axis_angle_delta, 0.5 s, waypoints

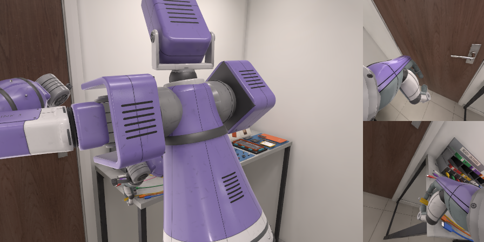R 377 -8 834, 4 -1 -100, 96 -28 4, 7, tips 18 31 106, 18 63 108, 6 43 74, -10 40 66. L 420 261 1132, 24 -25 -94, -71 -71 0, 12, tips 18 -28 106, 18 -66 108, 6 -44 74, -10 -40 66. Base. Camera -469 435 1428, 74 -62 -27, -64 -77 1

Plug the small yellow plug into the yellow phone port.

right position: 0.0 -0.3 0.1; rotation: 0.12 0.26 0.96 0.8; gripper: 0.7; thumb: 0.0 0.0 0.1; index: 0.0 0.0 0.0; middle: 0.0 0.0 0.0; ring: 0.0 0.0 0.0
left position: 0.0 0.0 0.0; gripper: 1.3; thumb: 0.0 0.0 0.1; index: 0.0 0.0 -0.1; middle: 0.0 0.0 0.0; ring: 0.0 0.0 0.0
base: 0.0 0.0 0.0
